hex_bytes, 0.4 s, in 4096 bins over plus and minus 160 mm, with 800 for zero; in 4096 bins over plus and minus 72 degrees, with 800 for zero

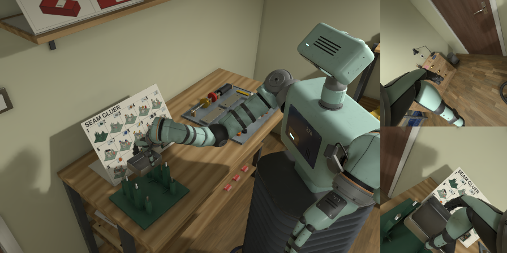R -170 776 816, 0 100 0, -75 0 66, 75, tips 13 -5 104, 18 83 105, 3 83 105. L 221 517 327, 0 100 0, 84 0 55, 81, tips 13 10 103, 18 -89 104, 3 -90 105. Base. Camera 992, 0 61 79, 100 0 0

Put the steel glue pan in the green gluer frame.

7BC81B9348007FD7E43F28008008008008008008008008007FC7FF801800800800000800800800800800800800800800800800800
